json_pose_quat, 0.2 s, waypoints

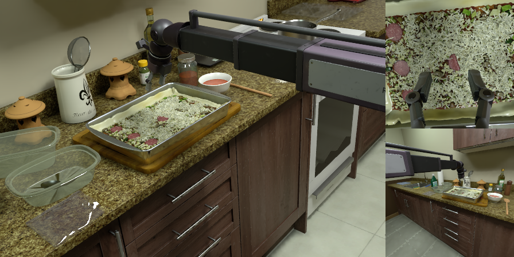R 933 -46 1080, 37 -2 -93, -4 -100 0, 44. Camera -44 785 1608, 62 -62 -48, -74 -67 -9
{"arm": {"position": [0.933, -0.046, 1.080], "rotation": [0.004, 0.982, -0.020, 0.187], "gripper": 0.044}}

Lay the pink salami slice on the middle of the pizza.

{"done": true}
